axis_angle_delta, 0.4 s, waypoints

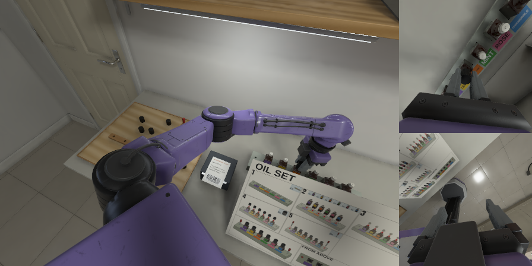R 310 -280 1242, 0 0 -100, 0 -100 0, 94. L 601 89 964, 0 0 -100, -64 -76 0, 24. Base. Head 53 50. Camera 96 61 1538, 39 51 -77, 80 -60 0

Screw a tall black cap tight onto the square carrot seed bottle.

right position: 0.0 0.1 0.0
left position: 0.0 0.1 -0.2; rotation: -0.03 -0.03 -1.00 2.7; gripper: 3.9
base: 0.0 0.0 0.1
head: -0.1 0.0
